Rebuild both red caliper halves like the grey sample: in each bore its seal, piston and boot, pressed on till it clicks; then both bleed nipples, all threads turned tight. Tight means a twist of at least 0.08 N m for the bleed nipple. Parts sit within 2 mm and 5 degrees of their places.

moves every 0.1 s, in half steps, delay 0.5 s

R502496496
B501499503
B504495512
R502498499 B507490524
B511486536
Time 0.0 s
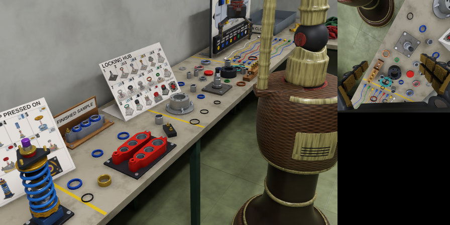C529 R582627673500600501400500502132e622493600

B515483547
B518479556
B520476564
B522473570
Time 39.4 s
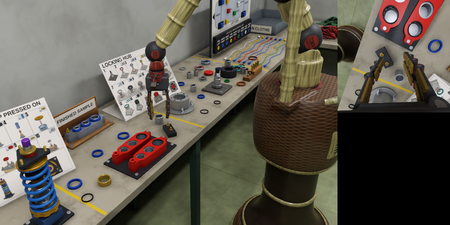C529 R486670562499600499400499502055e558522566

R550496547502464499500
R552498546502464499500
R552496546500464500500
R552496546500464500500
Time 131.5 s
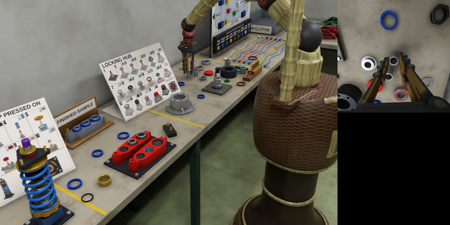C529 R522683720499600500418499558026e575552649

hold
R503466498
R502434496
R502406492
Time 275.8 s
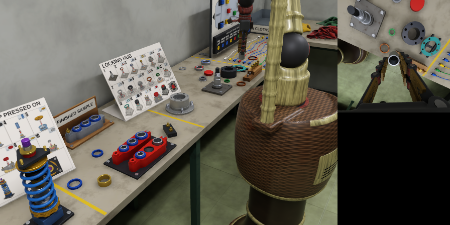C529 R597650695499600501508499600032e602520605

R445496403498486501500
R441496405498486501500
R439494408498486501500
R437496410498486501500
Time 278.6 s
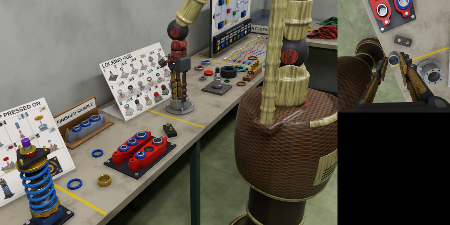C529 R502650555500600500437500578032e566500538

R436510415498486501500
R443538427498486501500
R455564443498486501500
R475572466497488502500
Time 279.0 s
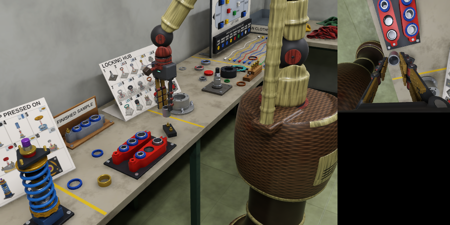C529 R488650536500600499430500571032e557503531

R490564487498490504500
R500542500
R501520502
R500506500500500500500
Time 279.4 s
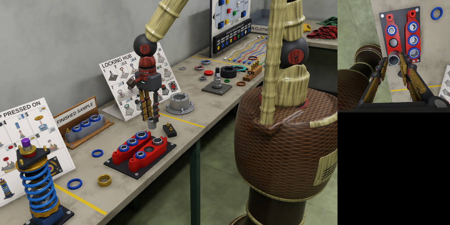C529 R475657519500600500422500563032e544511524

hold
hold
hold
hold
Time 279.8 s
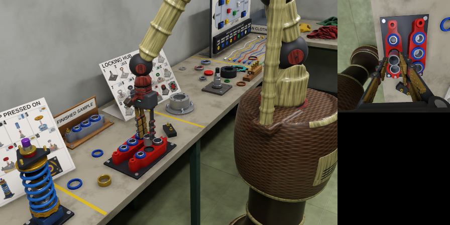C529 R472669516499600499419500558032e538517523

hold
R506496501
R507496503
hold
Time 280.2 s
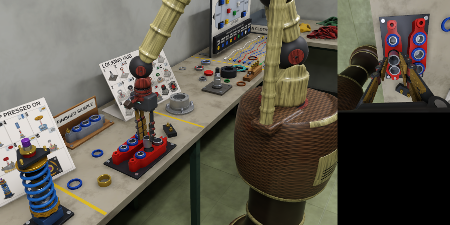C529 R472670516499600499419500558032e538518523

hold
R503498501
R503508501
R503518501
R503518501
R503510501500496500500
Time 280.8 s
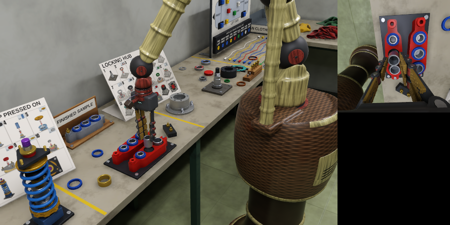C529 R473670517499600499419500558032e538517524

R503504501501484502500
R502502499501470502500
R503502498500464500500
R502502499500464500500
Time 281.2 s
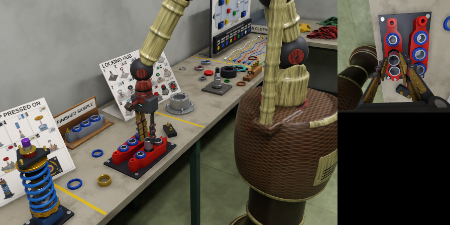C529 R473674517500600499419500558032e536520523

R501502502500464500500
R503502501500462500500
R503504501500462500500
R503506501500468500500
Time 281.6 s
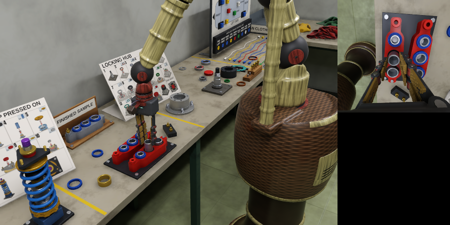C529 R473675517500600499409500542032e535521523

R503508501500494500500
R503512501501522502500
R503514501501536502500
R503514501500538500500
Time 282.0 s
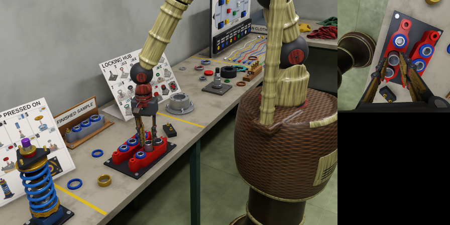C529 R473676517500600499401500515032e534522523

R503516501500538500500
R503518501500538500500
R503518501501538502500
R503518501501536502500
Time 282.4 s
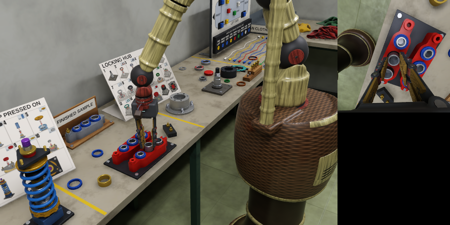C529 R473679517500600499403500524032e533523523

R503520501500522500500
hold
hold
R504506502
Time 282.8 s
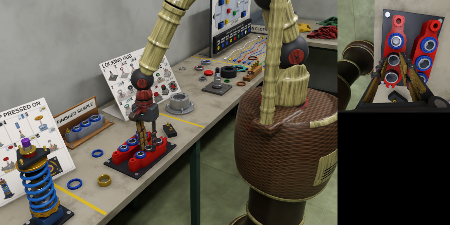C529 R473682517499600499413500550032e531525523

R504498502500502500513
R504496502
hold
hold
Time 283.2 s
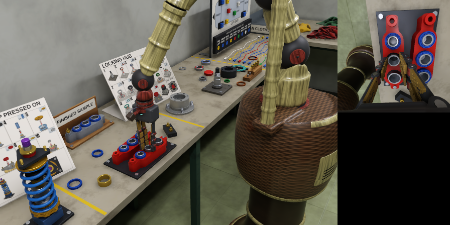C529 R473682517499600499418500557032e531526523

R504496500
hold
R503494498
R504480500
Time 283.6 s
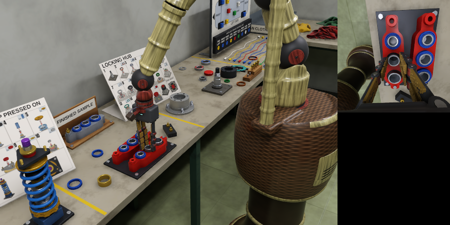C529 R472682517499600499418500558036e531525523

R500464500500500500516
R488454503
R473452505
R445462510
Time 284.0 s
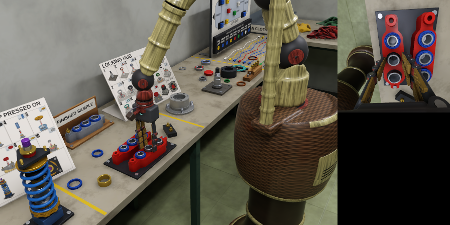C529 R473682517499600499418500558045e531525523

R420474514
R407488517
R406494516
R409496516
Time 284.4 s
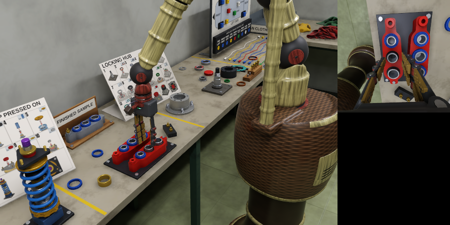C529 R470673517499600499418500558045e534521524

R409494516
R410496518
R411502515
R415518515
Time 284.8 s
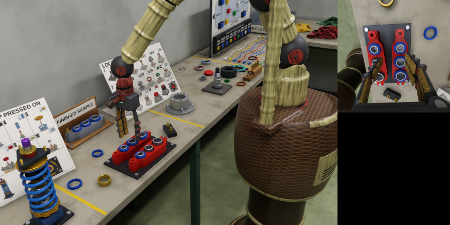C529 R450671521500600499418501558061e526527526

R424536514
R450548510
R477550505502500503500
R494534501
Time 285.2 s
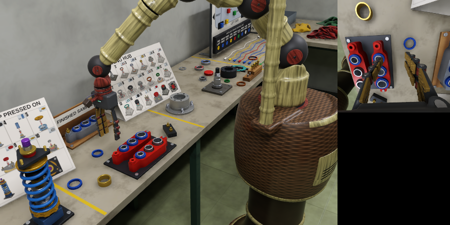C529 R430671525500600499419501558061e515538527

R502516499
hold
hold
hold
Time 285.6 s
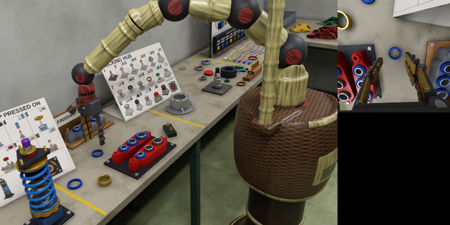C529 R417681527500600500418500558061e506553529

R504526500
R506550499
R507546500
R502518499
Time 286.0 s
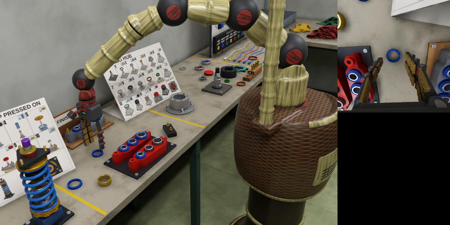C529 R417683527499600500418499558061e506554528

R503502501
hold
hold
R502496499500500500479
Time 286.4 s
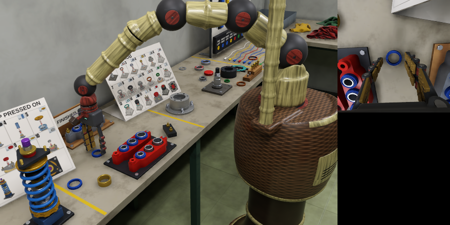C529 R418692527500600500418500558061e504559528

hold
Re491506501
hold
hold
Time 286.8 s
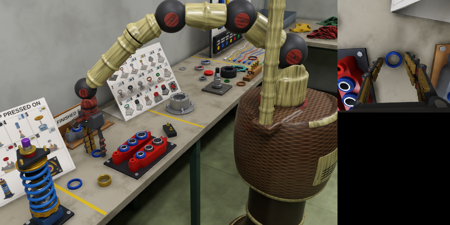C529 R418692527499600500418499558061e504560528

hold
R504496500
hold
R504496500500500500492
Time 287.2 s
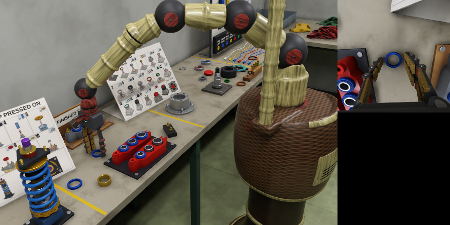C529 R417692527499600500418499558054e503559528

hold
R503494501
R503484501500500500504
R503470501
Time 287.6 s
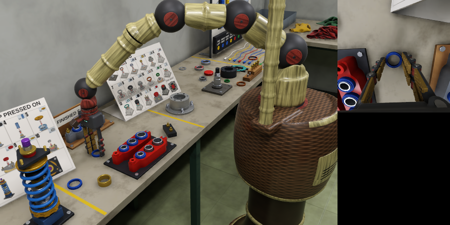C529 R417692527499600500418499558046e503559528

R503452501
R502442499
R502458499
hold
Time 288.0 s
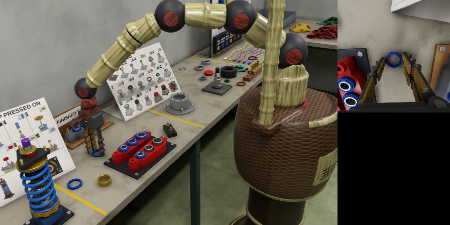C529 R418692527499600500418499558046e503559528

hold
hold
R503494501
hold
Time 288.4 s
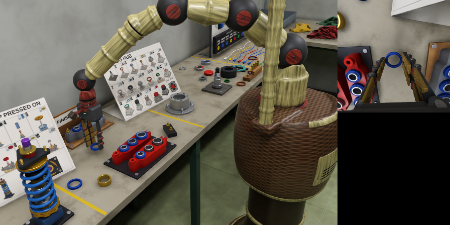C529 R417682527499600500418499558046e506553528

hold
hold
R511468498
R523440495
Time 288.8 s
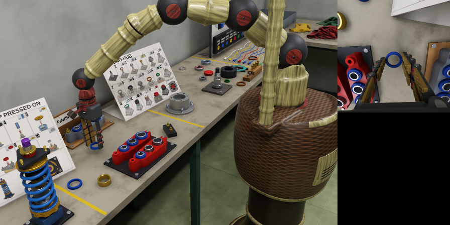C529 R417683527499600500418499558046e506553528

R554430488
R587446484
R603470481
R608488480
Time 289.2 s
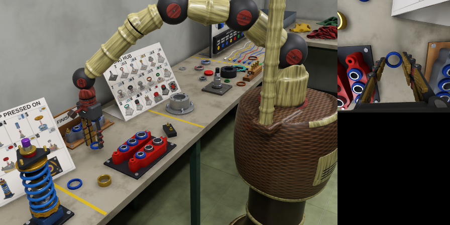C529 R418681527499600500418499558046e507551528

R611498481
R610498479
R610498479
R608500480
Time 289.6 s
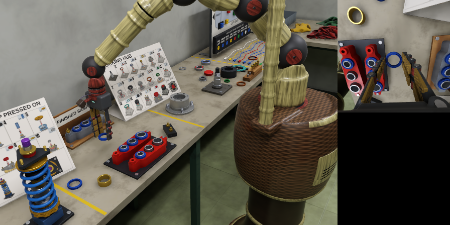C529 R434670524498600500418498558046e518534527

R591510484
R568520489
R538520493
R517514497
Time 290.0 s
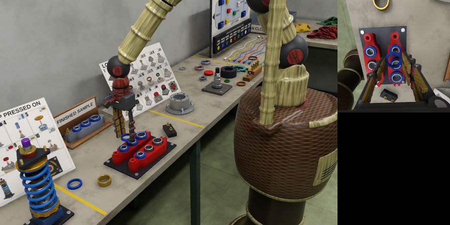C529 R457670519498600500418498558046e530523524

R506504499
hold
hold
hold
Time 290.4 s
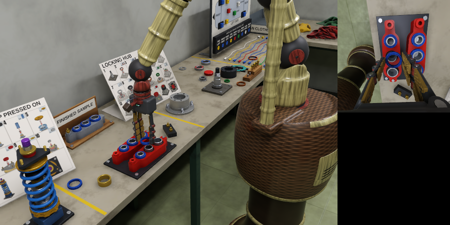C529 R472674517499600500418499558046e535520523

hold
R503508501
R503518501
R503518501499500503500
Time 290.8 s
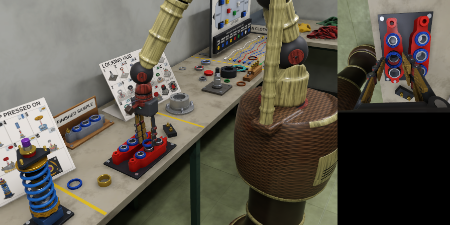C529 R472675516499600500418499558046e535520523

R501510502
R503504501
R502500499
R502500496
